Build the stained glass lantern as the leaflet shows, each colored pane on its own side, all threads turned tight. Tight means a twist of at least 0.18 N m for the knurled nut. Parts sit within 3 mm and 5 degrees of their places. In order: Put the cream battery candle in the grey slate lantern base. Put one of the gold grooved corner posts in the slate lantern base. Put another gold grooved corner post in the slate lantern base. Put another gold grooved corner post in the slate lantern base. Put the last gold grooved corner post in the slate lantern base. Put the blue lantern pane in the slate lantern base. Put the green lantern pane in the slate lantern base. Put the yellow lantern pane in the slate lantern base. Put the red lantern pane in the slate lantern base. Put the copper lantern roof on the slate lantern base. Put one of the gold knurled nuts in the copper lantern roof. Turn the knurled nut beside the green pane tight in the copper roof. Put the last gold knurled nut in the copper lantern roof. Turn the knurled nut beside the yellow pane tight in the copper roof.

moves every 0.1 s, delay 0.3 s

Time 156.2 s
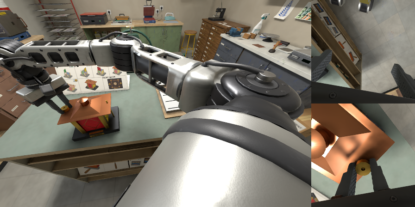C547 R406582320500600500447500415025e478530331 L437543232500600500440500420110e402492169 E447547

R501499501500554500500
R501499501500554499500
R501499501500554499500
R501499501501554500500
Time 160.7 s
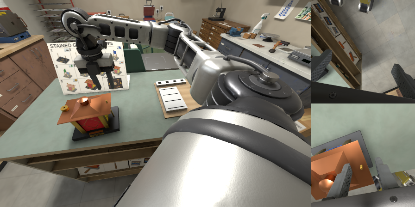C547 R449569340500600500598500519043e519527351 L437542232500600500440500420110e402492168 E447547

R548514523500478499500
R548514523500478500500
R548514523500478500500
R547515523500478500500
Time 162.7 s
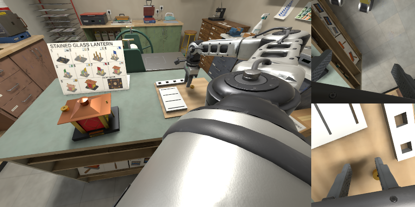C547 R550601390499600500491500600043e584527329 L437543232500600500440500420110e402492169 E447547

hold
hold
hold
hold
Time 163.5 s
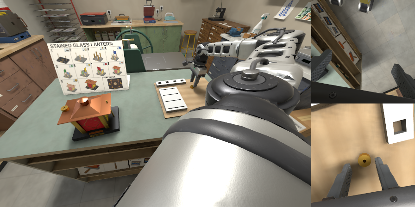C547 R561604395500600500483500599043e583527330 L437543232500600500440500420110e402492169 E447547

R500512500
R500509500
hold
R500501499
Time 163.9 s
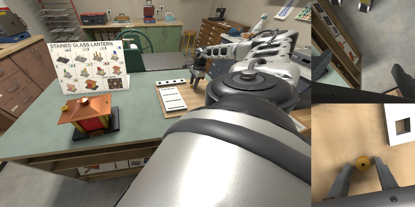C547 R561609396500600500483500599043e581528332 L437543232500600500440500420110e402492169 E447547

hold
R500500500500500500460
R500500500500500500460
R500500500500500500460
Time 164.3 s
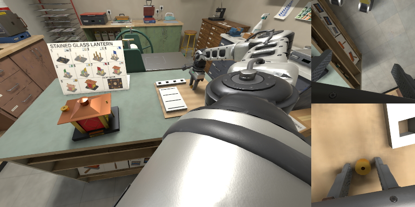C547 R561611396500600500483500599043e581528332 L437543232500600500440500420110e402492169 E447547

R500500500500500500490
R500500500500500500490
R500500500500500500490
hold
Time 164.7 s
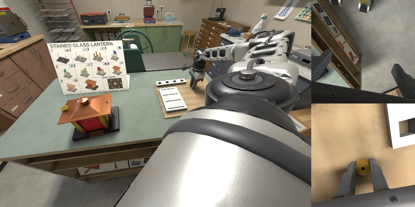C547 R561611396500600500483500599024e581528332 L437543232500600500440500420110e402492169 E447547

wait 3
R495492498500499500500
R489484494500496500500
R481480489500491500500
R472481484500485500500
R464482480500479500500
R458483478500475500500
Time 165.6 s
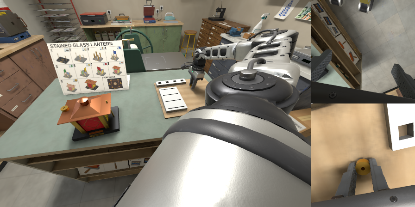C547 R559608394500600500481500598024e582527331 L437543232500600500440500420110e402492168 E447547

R456484476499471500500e499503502
R455485475499469500500e496504504
R456485476500468500500e494502506
R457486476499467500500e491503509
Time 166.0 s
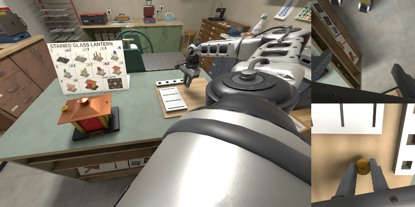C547 R545600386500600501453499589024e584526329 L437543232500600500440500420110e402492169 E447547

R458486477499466500500
R459487477499466501500
R460487478499467501500
R461487478500467500500
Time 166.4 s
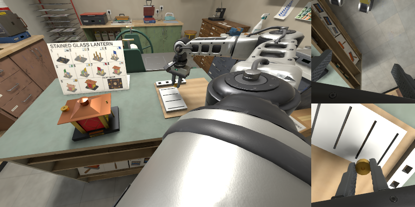C547 R524593375501600500414500552024e580528333 L437543232500600500440500420110e402492169 E447547

R461487479500467500500
R461488479500467500500
R461488478499467500500
R461487478500467500500
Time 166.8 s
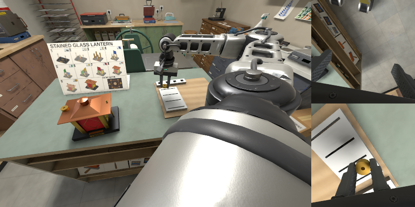C547 R508588366500600500401500510024e575529337 L437543232500600500440500420110e402492169 E447547

R461486478500467500500e467501516
R460486478500467500500e464498516
R458487477499467500500
R457487477499467500500
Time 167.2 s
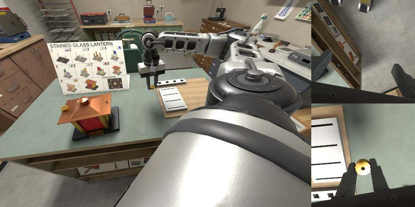C547 R492583357500600500408500461024e563531344 L437543232500600500440500420110e402492169 E447547

R456486476500468501500
R455486475500469501500
R455489475500471500500
R457492476500474500500
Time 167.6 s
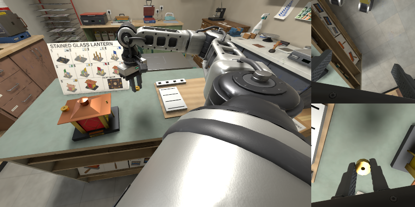C547 R474577347500600500438500422024e545531350 L437543232500600500440500420110e402492169 E447547

R462497479500478501500
R469502482500482501500
R478509488500489500500
R487513493
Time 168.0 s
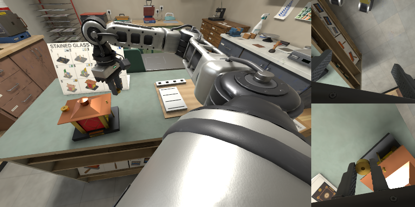C547 R455572336500600500476500403024e524530352 L437543232500600500440500420110e402492169 E447547

R494509497
hold
hold
hold
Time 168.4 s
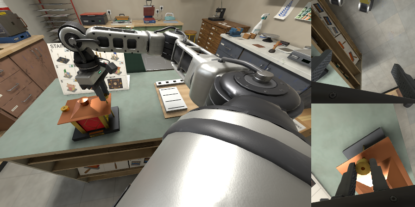C547 R445575331500600500494500400024e513532350 L437543232500600500440500420110e402492169 E447547

R501501501
R501503501
R501505501
R501506500
R501506500
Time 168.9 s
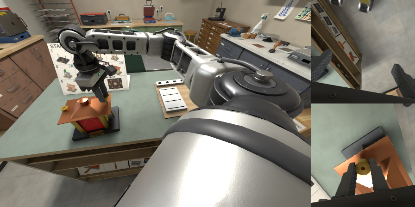C547 R445576331500600500493500400024e513532350 L437543232500600500440500420110e402492169 E447547

R500505500e500499500
R500506500e500499500
R500505500
R501504500
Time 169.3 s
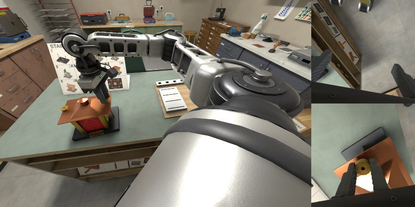C547 R445578331500600500493500400024e514533350 L437543232500600500440500420110e402492169 E447547

R500502500
hold
hold
R500501500500516500500
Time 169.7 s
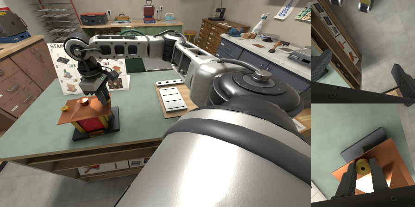C547 R445580331500600500493500400024e514533350 L437543232500600500440500420110e402492169 E447547

R500501500500533500500
R500501500500546500500
R500501500500553500500
R500501500500556500500
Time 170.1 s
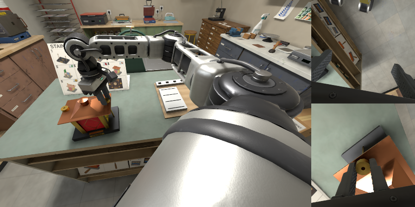C547 R445580331500600500471500404024e514533350 L437543232500600500440500420110e402492169 E447547

R501501500500556500500
R501501500500556500500
R501501500500557500500e500499500
R501501500500557500500
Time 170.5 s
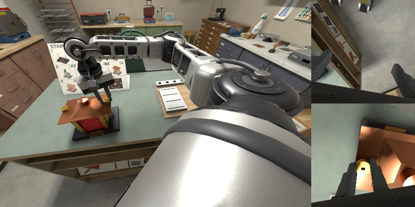C547 R445581331500600500411500454024e514534350 L437543232500600500440500420110e402492169 E447547

R501501500500556500500
R501501500501556500500
R501501500501556500500
R501501500500557500500
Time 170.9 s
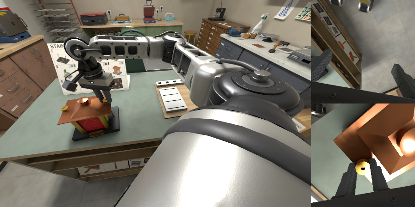C547 R445581331500600500403500525024e514534350 L437543232500600500440500420110e402492169 E447547

R501501500500557500500
R501501500500556499500e499497500
R501501500500556499500
R501501500500556500500
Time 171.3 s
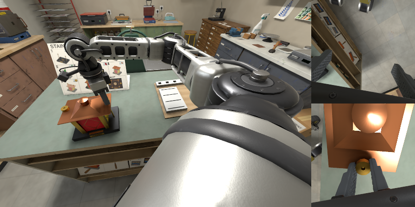C547 R445581331499600500454500589024e514535350 L437543232500600500440500420110e402492169 E447547

R501501500500556499500
R501501500500557499500
R501501500500557500500
R501501500500556499500
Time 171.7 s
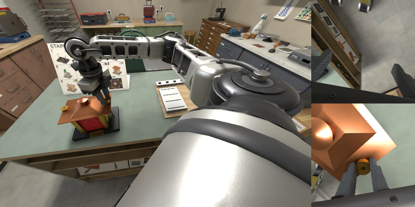C547 R445580331500600500543500590024e514535350 L437543232500600500440500420110e402492169 E447547

R501501500500556499500
R501501500500556500500
R501501500500556499500
R501501500500557499500
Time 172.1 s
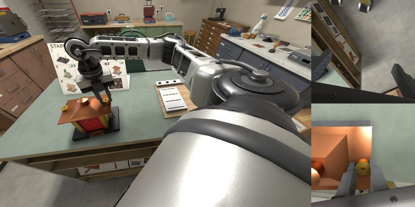C547 R445581331500600500592500538024e514535350 L437543232500600500440500420110e402492169 E447547

R501501500500555500500
R501500500500544499500e499497500
R501501500500530499511
R501501500500516500500
